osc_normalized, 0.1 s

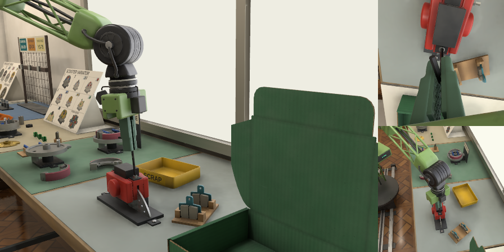R 1021 -89 147, 6 -3 -100, 28 96 -1, 4. Base. Camera 1285 -922 395, -15 97 -21, 99 15 -2

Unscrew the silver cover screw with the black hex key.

[0.006, -0.002, -0.002, 0.017, 0.027, 0.007, 1.00, 0.000, 0.000, 0.000]
